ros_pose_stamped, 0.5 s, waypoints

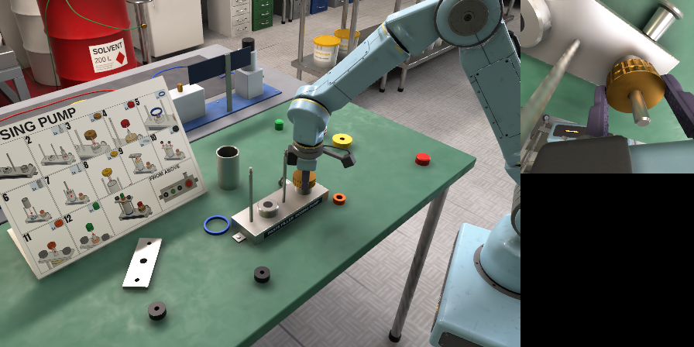R 532 59 71, 0 0 -100, 40 -92 0, 54. Base. Camera 241 816 693, 38 -71 -59, -88 -48 0
pose: {position: {x: 0.5320, y: 0.0592, z: 0.0712}, orientation: {x: 0.979, y: 0.203, z: 0.001, w: 0.001}}
gripper: {position: 0.0539}
base: {forward: 0.0000, left: 0.0000, turn_left: 0.000}

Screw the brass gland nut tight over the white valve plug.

pose: {position: {x: 0.5605, y: 0.0549, z: 0.0700}, orientation: {x: 0.935, y: -0.355, z: -0.002, w: -0.002}}
gripper: {position: 0.0446}
base: {forward: 0.0000, left: -0.0001, turn_left: 0.000}
